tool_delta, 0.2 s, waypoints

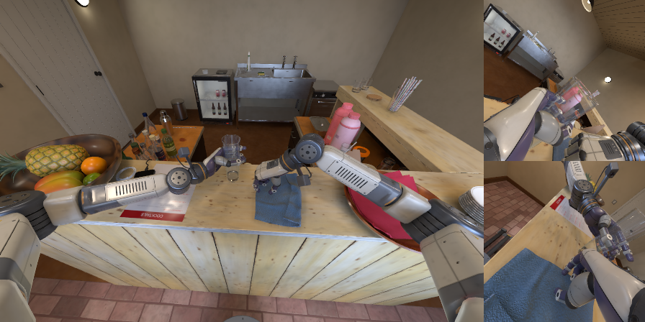R 81 465 356, 0 100 0, -98 0 19, 16, tips 15 25 124, 15 69 125, 6 43 74, -10 40 66, -21 39 59. L 2 374 430, 100 7 2, 2 0 -100, 27, tips 16 -33 122, 21 -95 127, 4 -54 124, -12 -73 122, -28 -77 109. Base. Head 2 42. Camera 1584, 0 67 74, 100 0 0

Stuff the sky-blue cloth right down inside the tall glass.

R500500504500500500499t500501500i500498500m500500500r500500500l500500500 L500500500500500500485t500487496i500504500m500503499r500500500l500500500 B500500500
